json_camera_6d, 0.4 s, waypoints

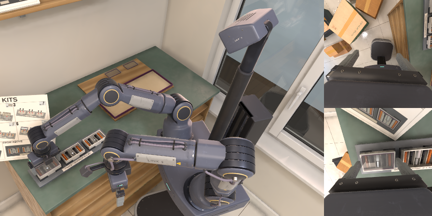R -510 252 1182, -19 63 75, 70 -45 55, 102. L -152 255 873, -13 69 71, -35 -70 62, 110. Base. Camera 1135, 13 -69 -71
{"right": {"position": [-0.510, 0.252, 1.182], "rotation": [-0.686, -0.636, 0.354, 0.701, -0.448, 0.555], "gripper": 0.102}, "left": {"position": [-0.152, 0.255, 0.873], "rotation": [-0.930, 0.165, -0.330, -0.345, -0.703, 0.622], "gripper": 0.110}, "base": [0.000, 0.000, 0.000]}

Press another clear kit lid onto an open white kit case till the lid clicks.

{"right": {"position": [-0.509, 0.247, 1.179], "rotation": [-0.687, -0.631, 0.360, 0.701, -0.444, 0.558], "gripper": 0.110}, "left": {"position": [-0.153, 0.255, 0.873], "rotation": [-0.930, 0.164, -0.330, -0.345, -0.703, 0.622], "gripper": 0.110}, "base": [0.000, 0.000, 0.001]}
